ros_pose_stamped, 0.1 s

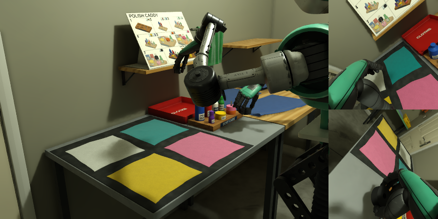R 428 -220 909, 26 -5 -97, 19 98 0, 45, tips 15 16 124, 21 76 125, 4 76 125, -13 70 122, -28 91 109. L 522 85 1136, 0 0 -100, -100 0 0, 96, tips 15 12 123, 21 -106 124, 4 -106 125, -13 -107 122, -28 -104 102. Base. Camera -217 1057 1365, 65 -70 -30, -74 -67 -3
right_pose: {position: {x: 0.4283, y: -0.2199, z: 0.9091}, orientation: {x: 0.095, y: 0.987, z: -0.014, w: 0.131}}
right_gripper: {position: 0.0452}
right_thumb: {thumb_x: 0.0152, thumb_y: 0.0157, thumb_z: 0.1241}
right_index: {index_x: 0.0207, index_y: 0.0761, index_z: 0.1251}
right_middle: {middle_x: 0.0036, middle_y: 0.0755, middle_z: 0.1254}
right_ring: {ring_x: -0.0126, ring_y: 0.0698, ring_z: 0.1216}
right_little: {little_x: -0.0277, little_y: 0.0906, little_z: 0.1088}
left_pose: {position: {x: 0.5219, y: 0.0849, z: 1.1363}, orientation: {x: -0.707, y: 0.707, z: -0.001, w: 0.001}}
left_gripper: {position: 0.0960}
left_thumb: {thumb_x: 0.0151, thumb_y: 0.0120, thumb_z: 0.1231}
left_index: {index_x: 0.0211, index_y: -0.1057, index_z: 0.1242}
left_middle: {middle_x: 0.0040, middle_y: -0.1062, middle_z: 0.1253}
left_ring: {ring_x: -0.0125, ring_y: -0.1069, ring_z: 0.1216}
left_little: {little_x: -0.0281, little_y: -0.1044, little_z: 0.1022}
base: {forward: 0.0000, left: 0.0000, turn_left: 0.000}

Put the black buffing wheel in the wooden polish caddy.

right_pose: {position: {x: 0.4560, y: -0.2525, z: 0.9218}, orientation: {x: 0.060, y: 0.990, z: -0.009, w: 0.130}}
right_gripper: {position: 0.0305}
right_thumb: {thumb_x: 0.0161, thumb_y: 0.0263, thumb_z: 0.1233}
right_index: {index_x: 0.0205, index_y: 0.0689, index_z: 0.1241}
right_middle: {middle_x: 0.0038, middle_y: 0.0711, middle_z: 0.1244}
right_ring: {ring_x: -0.0127, ring_y: 0.0697, ring_z: 0.1216}
right_little: {little_x: -0.0276, little_y: 0.0907, little_z: 0.1089}
left_pose: {position: {x: 0.5219, y: 0.0850, z: 1.1360}, orientation: {x: -0.707, y: 0.707, z: -0.001, w: 0.001}}
base: {forward: -0.0001, left: 0.0000, turn_left: 0.000}
